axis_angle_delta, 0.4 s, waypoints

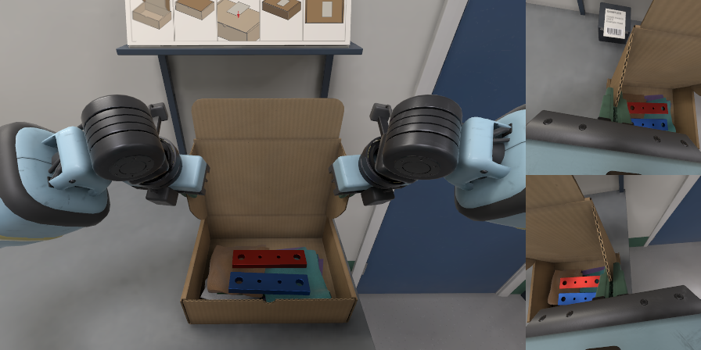R 549 -155 207, 57 9 -82, 16 -99 0, 3. L 548 135 209, 57 -7 -82, -13 -99 -1, 3. Base. Head 0 36. Camera 181 0 511, 81 0 -59, 0 -100 0

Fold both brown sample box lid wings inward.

right position: -0.1 1.5 0.1; rotation: 0.00 0.00 -1.00 11.5; gripper: 0.4
left position: 0.0 -1.4 0.0; rotation: 0.00 0.04 1.00 11.4; gripper: 0.5
base: 0.0 0.0 0.0
